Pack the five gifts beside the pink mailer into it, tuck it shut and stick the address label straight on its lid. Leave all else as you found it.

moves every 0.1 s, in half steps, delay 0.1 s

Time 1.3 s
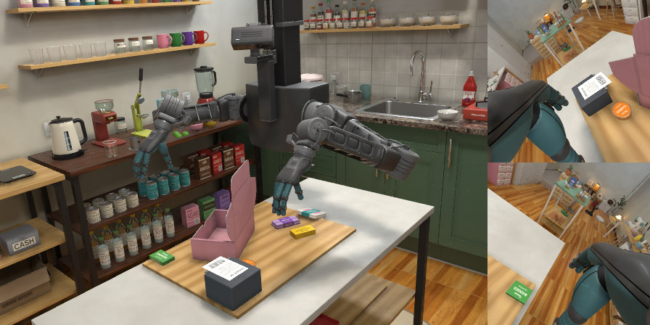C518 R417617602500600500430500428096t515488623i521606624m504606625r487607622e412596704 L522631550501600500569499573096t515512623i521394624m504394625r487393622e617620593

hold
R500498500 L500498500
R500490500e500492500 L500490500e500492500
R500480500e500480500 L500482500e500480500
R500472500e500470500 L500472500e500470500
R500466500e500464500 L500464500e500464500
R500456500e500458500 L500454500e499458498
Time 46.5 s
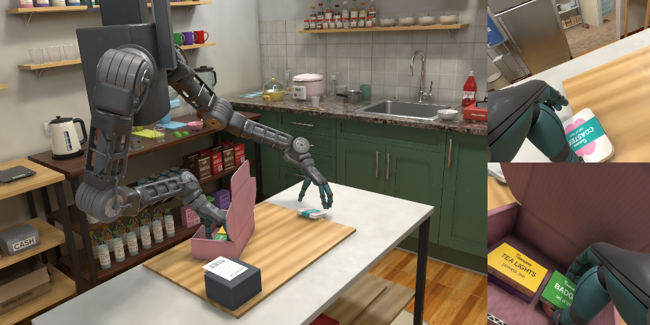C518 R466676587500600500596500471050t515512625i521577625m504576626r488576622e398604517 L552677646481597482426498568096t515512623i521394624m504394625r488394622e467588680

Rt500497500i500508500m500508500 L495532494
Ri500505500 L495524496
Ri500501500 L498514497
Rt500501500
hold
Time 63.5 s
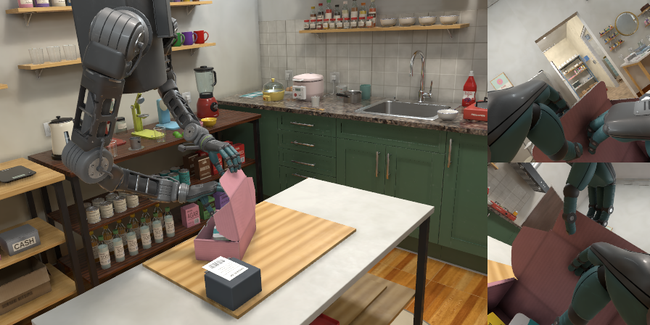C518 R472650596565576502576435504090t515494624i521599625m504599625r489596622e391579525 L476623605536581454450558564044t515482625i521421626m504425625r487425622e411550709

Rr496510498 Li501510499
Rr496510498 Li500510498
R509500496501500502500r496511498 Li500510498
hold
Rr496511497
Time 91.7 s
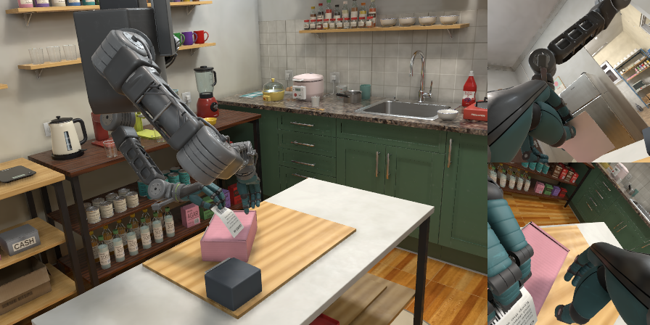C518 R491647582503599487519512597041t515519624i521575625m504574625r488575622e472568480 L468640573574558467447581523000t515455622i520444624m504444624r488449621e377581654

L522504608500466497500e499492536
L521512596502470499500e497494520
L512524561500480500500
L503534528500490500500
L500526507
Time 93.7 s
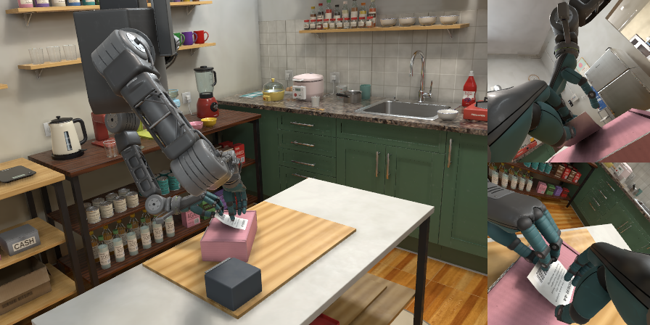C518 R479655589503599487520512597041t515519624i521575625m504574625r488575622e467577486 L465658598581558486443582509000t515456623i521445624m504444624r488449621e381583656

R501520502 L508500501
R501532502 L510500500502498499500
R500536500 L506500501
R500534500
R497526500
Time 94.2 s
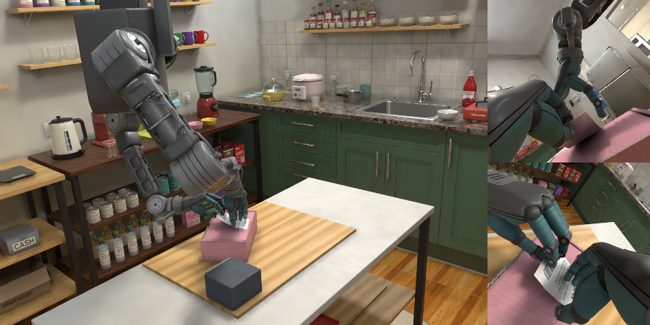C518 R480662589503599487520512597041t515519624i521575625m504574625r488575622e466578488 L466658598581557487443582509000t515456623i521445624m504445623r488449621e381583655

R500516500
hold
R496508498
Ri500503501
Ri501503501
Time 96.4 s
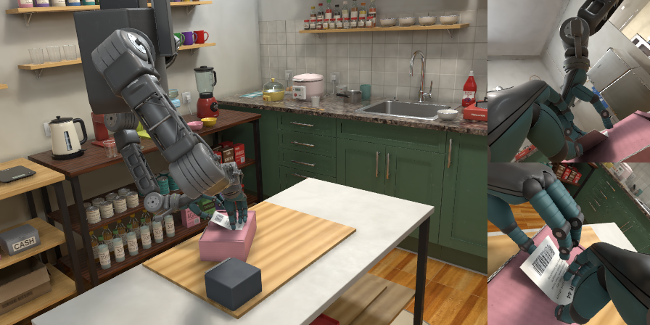C518 R479664590503599489520511597041t515519624i523575625m504574625r488575622e465580489 L464655599581557487444582509039t515484624i521429625m504430625r488432621e379582658

Ri498504500 L456474505t500500499r500498500
R501512492 L451472504t500497500
Ri498504500 L453476507t500494501
Ri499502501 L465482506t500494501
L482490503t500494501
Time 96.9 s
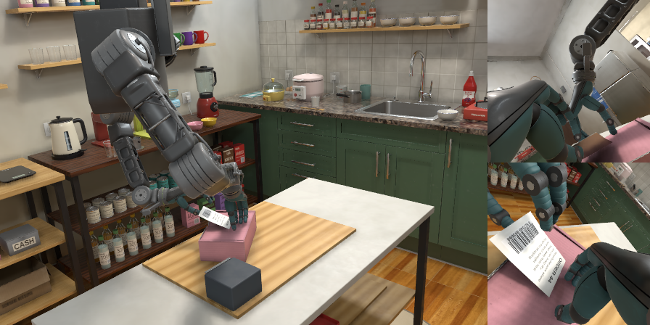C518 R480664590503599489520511597041t515519624i521576625m504574625r488575622e465579489 L453649600581557487443582509042t515486623i521429626m504429625r488428622e374576663

Lt500494501
Ri500502501
Lt500496500
hold
Ri501502500
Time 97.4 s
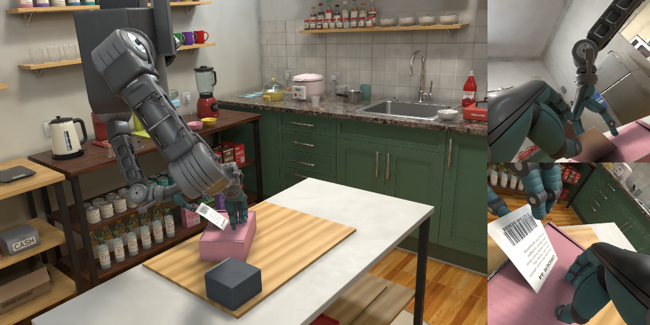C518 R480664590503599489520510597041t515519624i520575626m504574625r488575622e465579489 L451648600581557487443582509034t515478625i521429626m504429625r488428622e373574664

hold
L502500499t500501500
hold
hold
Ri500501501 Lt500501500
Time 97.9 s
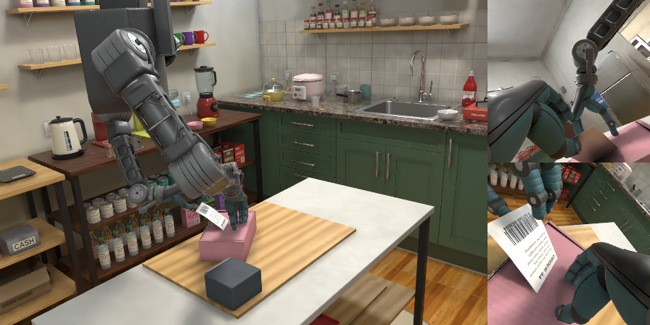C518 R480664590503599489520510597041t515519624i521576625m504574625r488575622e465579489 L452648600581557487443582509033t515477624i521429626m504429625r488428622e373575664

hold
hold
R500492493 Lt500501500
R503472490 L502498499
R507450492i500499500e519480486 L512484496
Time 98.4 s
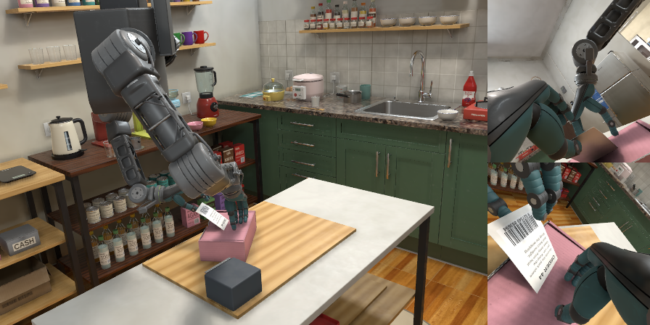C518 R480664589503599488520511597042t515519624i521576626m504574625r488575622e465579489 L452648600581557487443582509034t515478624i521429626m504429625r488428622e373575664

R509442496 L526472495
R508448497i500498499 L542472494
R503462498 L553484491500498500500
R502480499 L562494489
R502492499 L563500488498498501500
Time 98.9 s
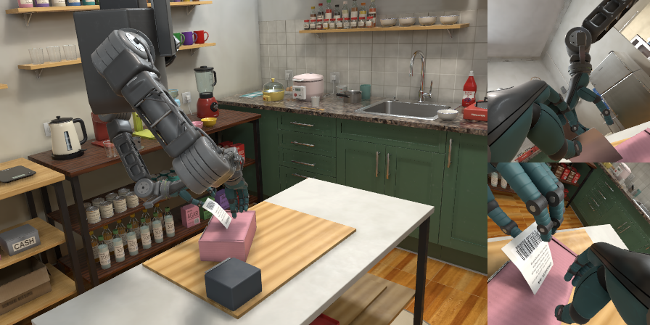C518 R481652588503599487520512597041t515519624i521575625m504574625r488575622e468575485 L459643599581557488443582509035t515479624i521429626m504429625r488428622e373575664

L550512493498498501500
L529524496500498500500
L502536499
L484540502t500499500
L478538504
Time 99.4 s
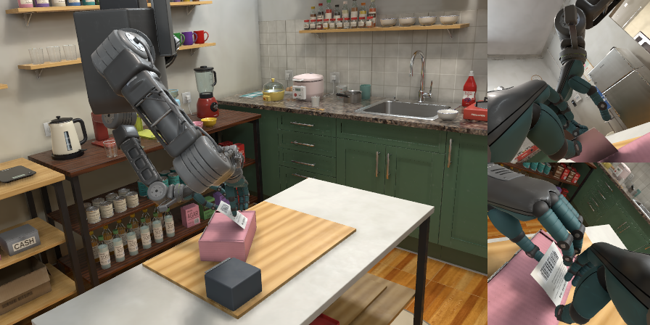C518 R482651588503599487520512597041t515519624i521574625m504574625r488575622e468575485 L469647597581557489443582507035t515479624i521429626m504429625r488428622e378580660

L482532503
L490518503
hold
hold
hold
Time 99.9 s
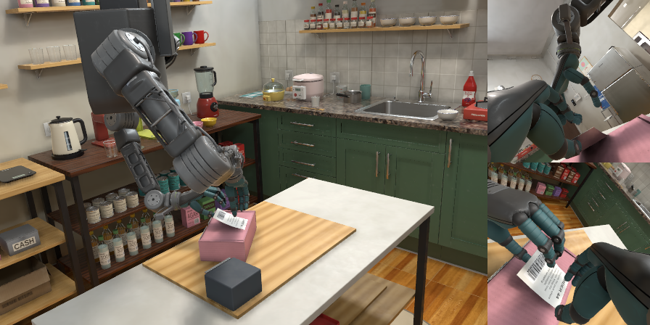C518 R481651588503599487520512597041t515519624i521574625m504574625r488575622e468575485 L465653598581557489443582507034t515478624i521429626m504429625r488428622e379582658

R504516499502500506500 L502508499502500509500
R509532498502500513500 L503518500503500518500t500501500
R510544497502500516500 L504524499505500524500e490492500
R507544500502500513500 L503526498506500525500e496494505
R503542500 L502522496505502524500e499496508
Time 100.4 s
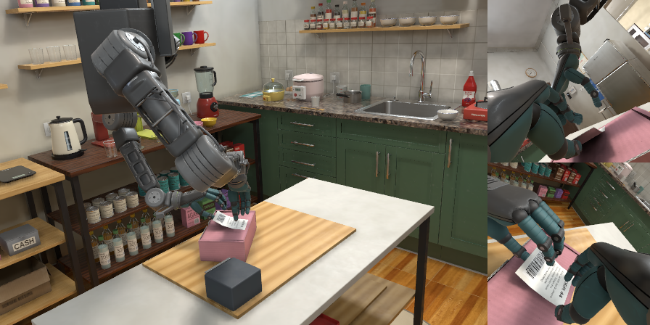C518 R482656588496599488519513597041t515519624i521574625m504574625r488575622e470575486 L465657598575565490435576509035t515478624i521429626m504429625r488428622e378581658

R498536501502500503500 L500516497503502518500e499498506
R493526500 Le500498503
R488516501
R484508505
R481504504
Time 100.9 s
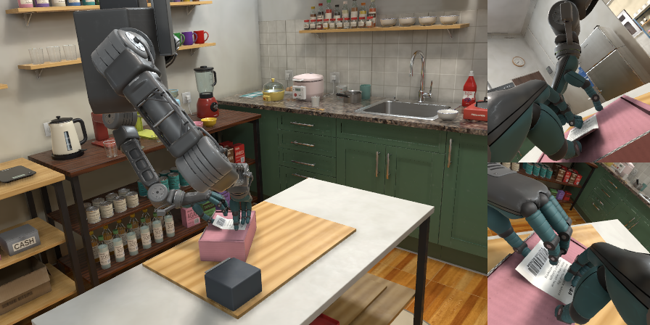C518 R482664588493599489519512597040t515519624i521574625m504574625r488575622e469576489 L465660598567574491427567511035t515479624i521429626m504429625r488428622e378580659

R484502502m500502501
Rm500503501
R497502500
Rm500503501
hold
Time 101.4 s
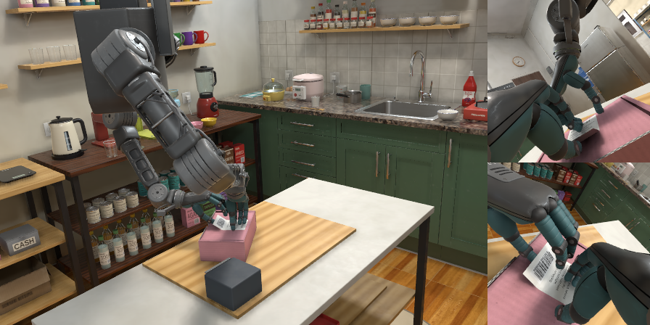C518 R479664589493599490519512598040t515519624i521574625m504573625r488575622e468577489 L465660598567574491427567511035t515479624i521429626m504429625r488428622e378580659

R497504500m500504501
R497508500m500504502
hold
R499508498m501505502
Rm501506502
Ri500502501m501507503
hold
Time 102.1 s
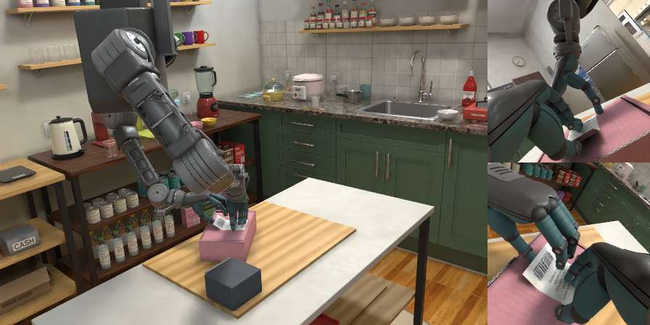C518 R479664589493599490519511598039t515519624i521574625m504572624r488575622e467577489 L465660598567574491427567511035t515479624i521429626m504429625r488428622e378580659

Rm500508503 L498500501501500502500
Rm500509503 L498502504501500504500
L496502505502500509500
Ri500503500m500510503 L495500504503500510500
L494498502503500510500
L495500504503500510500e488492501
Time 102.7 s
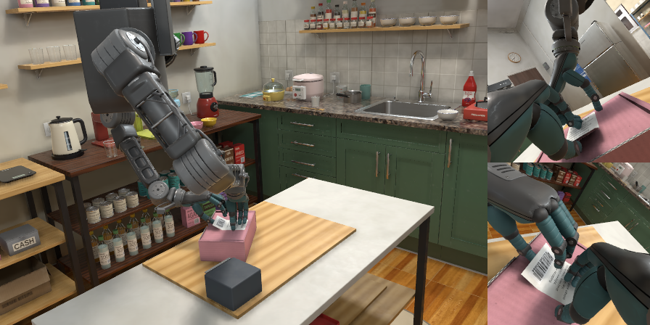C518 R479664589493599490519511598040t515519624i521574625m504573625r488575622e467577489 L465661598562578492423563512035t515479624i521429626m504429625r488428622e376578659

Rm500511503 L495502504503500510500
L494500502503500510500e495496506
Rm499512503 L493500500502500509500
L492500503502500509500
Rm499513503 L492500503502500509500
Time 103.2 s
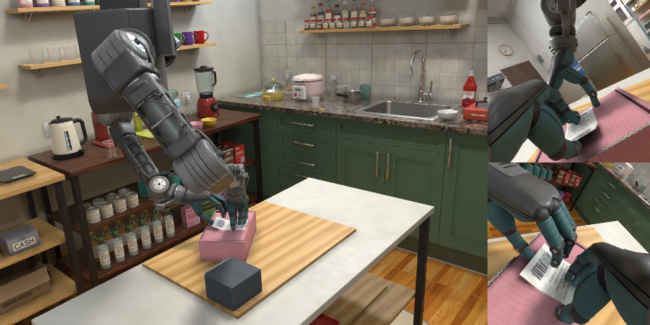C518 R479664589493599490519511598040t515519624i521575625m504573625r488575622e467578489 L463661599555583493418556513035t515479624i521429626m504429625r488428622e374577660

L491500502
L491500504
Rm500513503
Ri500501500m500514503
Ri500500501
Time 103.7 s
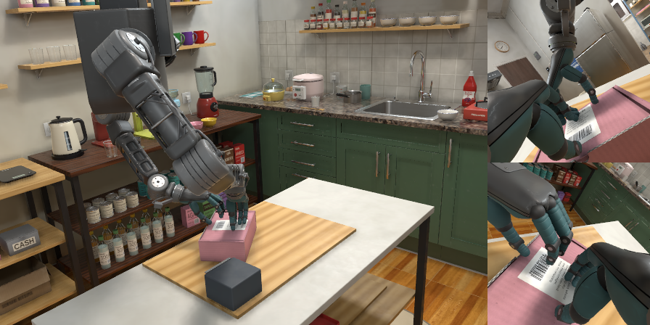C518 R479664589493599490519511598041t515519624i521576625m504573625r488575622e467578488 L461661599553585494416553514035t515479624i521429626m504429625r488428622e372575659

Ri500499500
Rm500515503
hold
hold
Rm500514504
L500500503
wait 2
R497508500 L481486504
R496506501 L462470508499500498500
R482506503 L433454514498500491500
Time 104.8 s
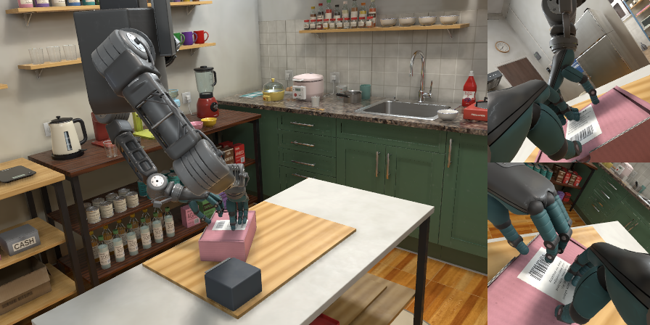C518 R479664589493599490519511598041t515519624i521575625m504575626r488575622e467578488 L459659599553585494416553514035t515479624i521429626m504429625r488428622e371574660

R468506507 L421446518496500481500e485462553
R453508507m500512502 L411446518494500472500e495470554
R449510508 L414452519495500469500e501480542
R448510506m501506501 L432462513495500474500
R448510506m501502501 L452474508496500481500
